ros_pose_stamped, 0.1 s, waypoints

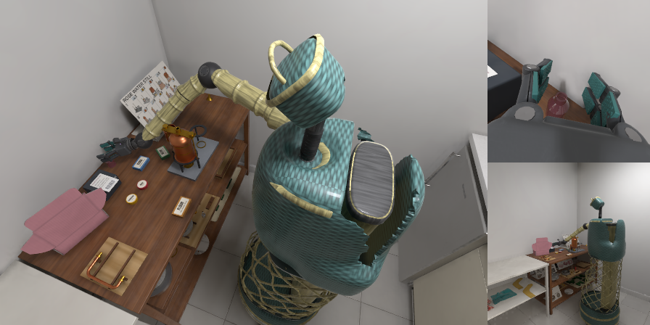R 1050 -64 100, 85 46 -25, 47 -88 0, 66. Base. Camera 52 490 1091, 23 -58 -78, -94 -35 -1
pose: {position: {x: 1.0497, y: -0.0638, z: 0.1001}, orientation: {x: -0.766, y: -0.191, z: -0.595, w: 0.149}}
gripper: {position: 0.0663}
base: {forward: 0.0000, left: 0.0000, turn_left: 0.000}

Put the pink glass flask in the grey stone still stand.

pose: {position: {x: 1.0424, y: -0.0640, z: 0.0647}, orientation: {x: -0.767, y: -0.193, z: -0.594, w: 0.147}}
base: {forward: -0.0004, left: 0.0000, turn_left: 0.001}
